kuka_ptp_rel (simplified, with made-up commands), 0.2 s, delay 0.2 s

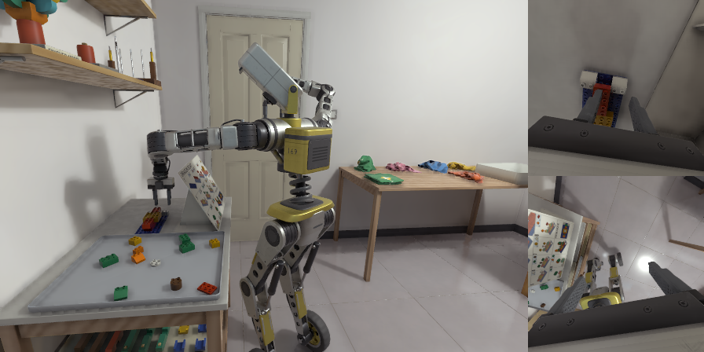R joints 148 46 -112 103 -47 103 -125, 345 -205 466, 0 0 -100, 0 -100 0, 110. L joints 82 55 -104 76 -90 71 -13, 487 380 72, -2 2 -100, -58 -82 -1, 48. Torso joints 421. Base. Camera -688 777 503, 72 -64 -25, -66 -75 1

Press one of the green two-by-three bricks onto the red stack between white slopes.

L: PTP_REL {A1 -0.36, A2 7.91, A3 -0.15, A4 4.79, A5 -1.39, A6 -1.03, A7 -8.52}
